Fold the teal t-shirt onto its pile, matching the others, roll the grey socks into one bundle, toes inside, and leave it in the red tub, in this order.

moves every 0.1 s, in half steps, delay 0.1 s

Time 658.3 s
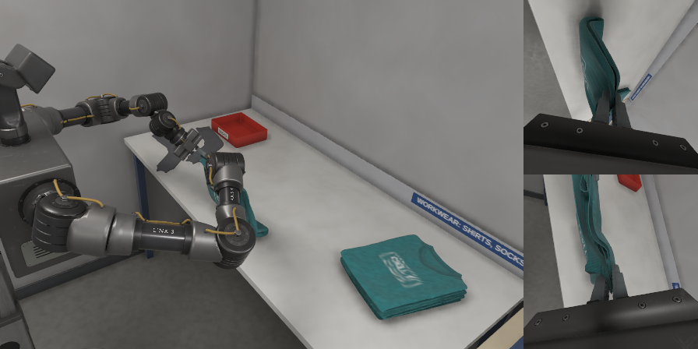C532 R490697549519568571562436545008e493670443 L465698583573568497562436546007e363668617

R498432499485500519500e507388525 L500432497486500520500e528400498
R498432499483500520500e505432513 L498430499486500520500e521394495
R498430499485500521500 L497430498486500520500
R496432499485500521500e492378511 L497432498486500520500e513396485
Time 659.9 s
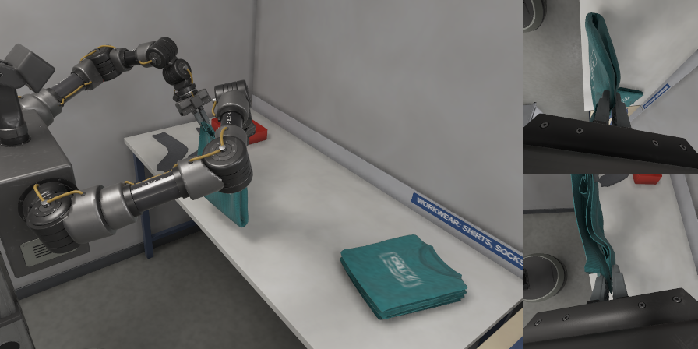C532 R489665548496585553577469556008e490621452 L464665582549585480577469556006e372620610

hold
R498500499499500502500
hold
hold
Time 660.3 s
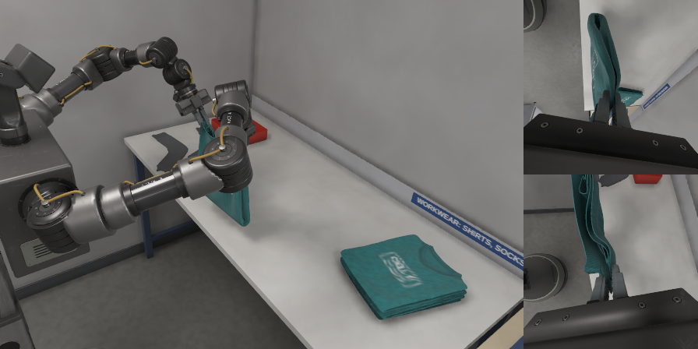C532 R489666548495585553577469556008e490621452 L464665582549585480577469556006e372620610

hold
hold
hold
hold
hold
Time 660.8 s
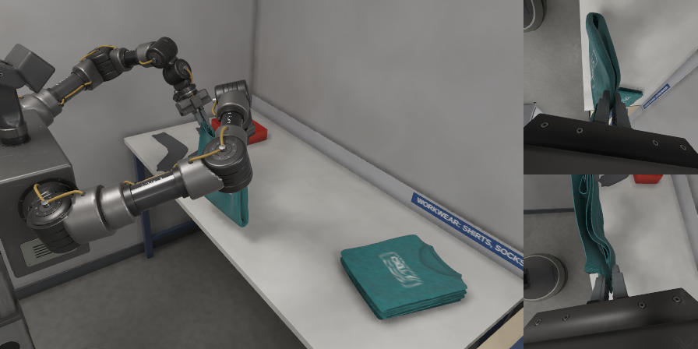C532 R489666548495585553577469556008e490621452 L464665582549585480577469556006e372620610

hold
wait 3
R495498497 L493500495
R487498491e500490490 L487500491499500502500e490490503
R477498481498500503500e499482480 L475500483498500503500e482484505
